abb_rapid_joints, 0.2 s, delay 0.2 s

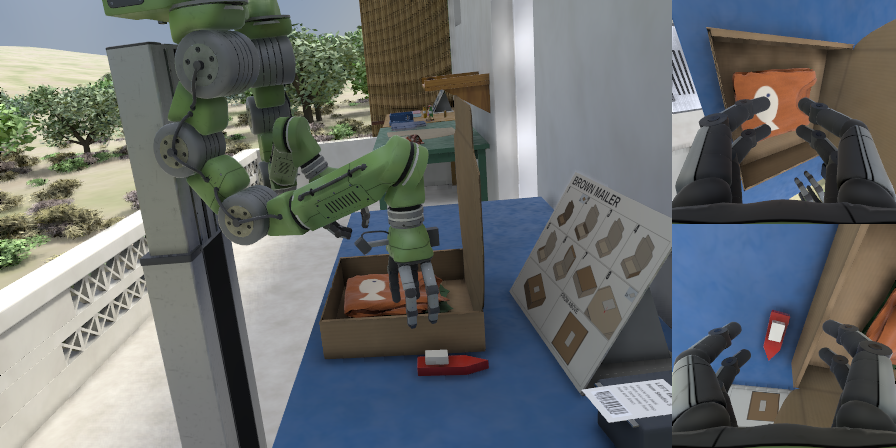R joints 15 -33 59 85 121 147 1, 383 -278 126, 0 0 -100, -25 97 0, 91, tips 19 -55 147, 18 51 147, -18 51 147, -18 -51 147. L joints -67 -40 27 136 27 -140 -71, 262 48 186, 47 0 -88, 88 0 47, 30, tips 18 23 147, 18 -23 146, -18 -23 146, -18 23 146. Torso joints 784. Base. Camera 397 -1215 544, -14 95 -26, 99 11 -12
T_ROB_R: MoveAbsJ [15.0,-32.6,59.4,85.4,121.0,146.8,1.3], vmax, fine, tool0;
T_ROB_R: g_MoveTo 90.7;
T_ROB_R: Set_thumb [18.7,-55.3,146.6];
T_ROB_R: Set_index [18.4,51.4,146.7];
T_ROB_R: Set_middle [-18.4,51.4,146.7];
T_ROB_R: Set_ring [-18.4,-50.6,146.7];
T_ROB_L: MoveAbsJ [-67.0,-40.5,27.2,136.3,26.9,-140.4,-70.8], vmax, fine, tool0;
T_ROB_L: g_MoveTo 30.4;
T_ROB_L: Set_thumb [18.2,23.0,146.6];
T_ROB_L: Set_index [18.4,-23.4,146.1];
T_ROB_L: Set_middle [-18.4,-23.4,146.2];
T_ROB_L: Set_ring [-18.4,23.4,146.4];
Set_torso [784.1];
Set_base [0.0,0.0,0.0];

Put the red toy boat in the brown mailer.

T_ROB_R: MoveAbsJ [15.4,-32.4,61.0,82.0,124.1,143.0,-14.6], vmax, fine, tool0;
T_ROB_R: g_MoveTo 65.9;
T_ROB_R: Set_thumb [18.7,-42.0,146.7];
T_ROB_R: Set_index [18.4,38.9,146.7];
T_ROB_R: Set_middle [-18.4,38.9,146.7];
T_ROB_R: Set_ring [-18.4,-39.2,146.8];
T_ROB_L: g_MoveTo 30.3;
T_ROB_L: Set_thumb [18.2,23.0,146.7];
T_ROB_L: Set_index [18.4,-23.3,146.2];
T_ROB_L: Set_middle [-18.4,-23.3,146.2];
T_ROB_L: Set_ring [-18.4,23.3,146.4];
